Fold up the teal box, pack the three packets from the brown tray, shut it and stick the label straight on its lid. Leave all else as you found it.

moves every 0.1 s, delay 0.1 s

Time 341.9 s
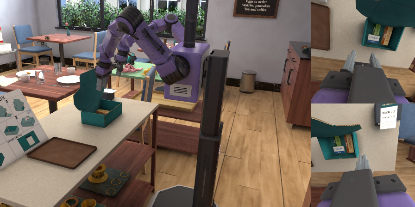C522 R439624684478598499526507596000e523541716 L425624607482598513534493594044e470527537

hold
L500499500
hold
hold
hold
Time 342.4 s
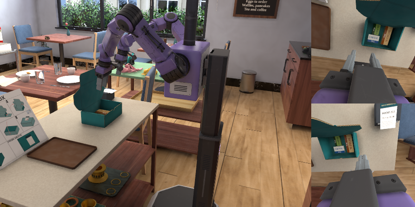C522 R439624684478598499527507596000e523539717 L425623607483598513534493594044e470525538

Le496504495
Le488514485
Le479527475
L500500500e474537469
Le472544468
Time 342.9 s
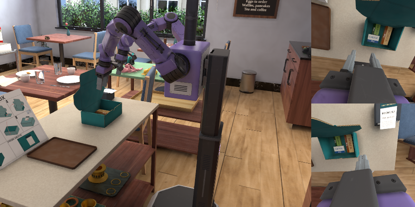C522 R439624684478598498527507596000e523539717 L426623607483598513534494594044e467528534

Le473548470
L499500500501499500500e476550473
Le479551477
Le482550481
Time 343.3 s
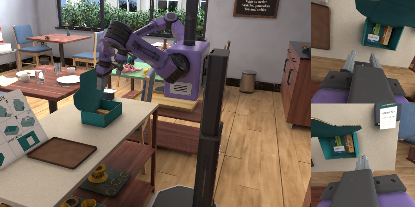C522 R439624684478598499526507596000e523539717 L426623607483598513534493594044e459542525

L499499499e486543487
Le491529493
hold
hold
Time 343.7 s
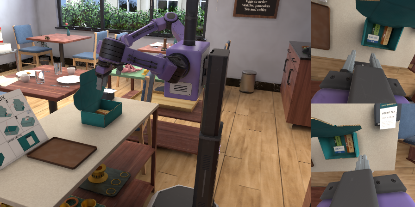C522 R439624684478598499526507596000e523539717 L425623607483598513533493594044e455556520

hold
hold
hold
R496494489499501501500 L492500502501509501500
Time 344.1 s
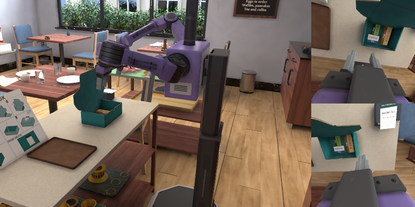C522 R439624684478598499527507596000e523539717 L425623607483598513533493594044e454557519

R491489477498501502500 L484499504503518502500
R484480461496502504500 L474499506505529503500
R478475448495503505500e482489478 L468498506506534504500
R474470439494504505500e479488473 L465499506507537505500
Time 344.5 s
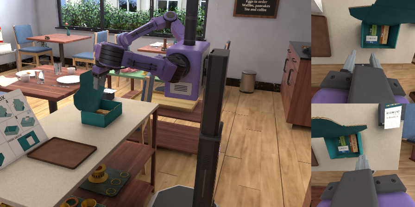C522 R436620677476597496528510596000e521538714 L421623609484597519551491586044e454559518

R472468434493504506500e477488470 L464498507507538506500
R473469436493504506500e478489469 L465498507507539506500
R476471441493503506500 L466498507507539506500
R480476450494503505500 L466498507507539505500e492523511
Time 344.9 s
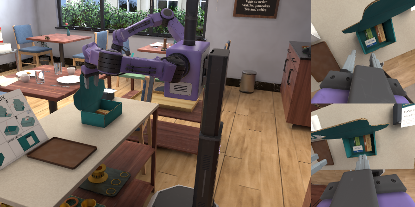C522 R429611657470595491531518593000e515534705 L410622610490594532581490558044e453566518

R484481462 L466498507507539505500
R490488476497501502500 L466499507507539505500
L466499506507539506500
L467499506507539506500
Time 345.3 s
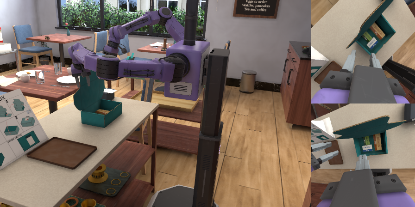C522 R424605645467594488532523592000e510531697 L399622612501591541598491519044e450572522

L468498506507538506500
L471498505506534505500
L476499504505528504500
L484500502503519503500
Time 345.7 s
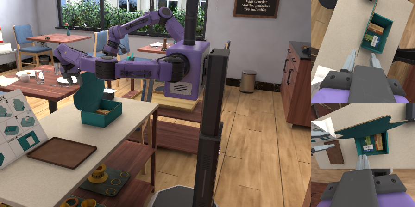C522 R424605645467593487532524591000e510531697 L389621613513589544598496479044e446576533

hold
hold
L500499500
hold
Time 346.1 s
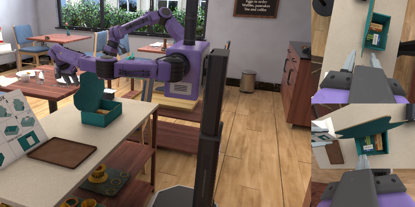C522 R424605645467593487532524592000e510531697 L386621613517588544594499467044e445577540

hold
R487500497 L502509505e500508500
R473499494 L504519509
R455498489499500501500 L507530514
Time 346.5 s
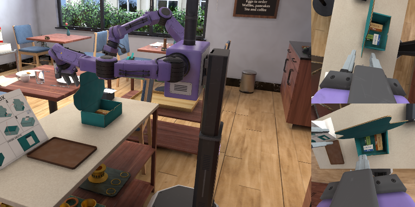C522 R423605645467593487532524591000e510531697 L386622614516588544594499467044e445577540

R440498486 L507536516500500499486
R429498483498500501500e453539461 L508535516
R424499482498500501500e450549451 L507532515
R430506483e454556447 L506524512
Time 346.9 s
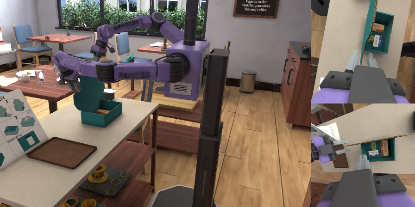C522 R405604640467593486532525591000e499538688 L388633619517588544594498467030e445582542

R441515485498500502500 L504518509
R462524489 L503510505
R480527494 L502505503500500501470
R492521498
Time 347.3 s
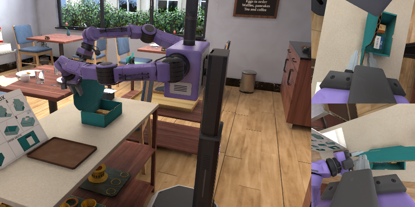C522 R388609634467593484532527591000e486555671 L389638621517588544594498467030e445585544

R498512500
hold
hold
hold
